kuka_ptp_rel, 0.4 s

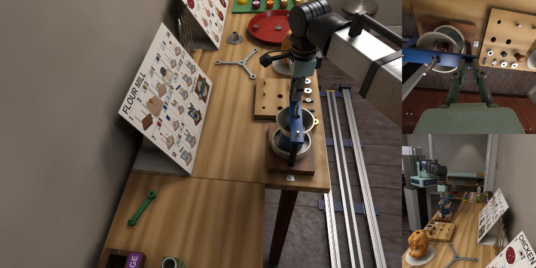R joints 26 92 96 93 0 -91 -67, 633 -285 176, 0 0 -100, 65 -76 0, 15. Torso joints 695. Camera 377 333 779, 48 -44 -76, -76 -64 -11

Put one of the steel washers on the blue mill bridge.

PTP_REL {A1 0.00, A2 -0.04, A3 -0.1, A4 -0.1, A5 0.00, A6 0.05, A7 0.00}
GRIP(28.1)
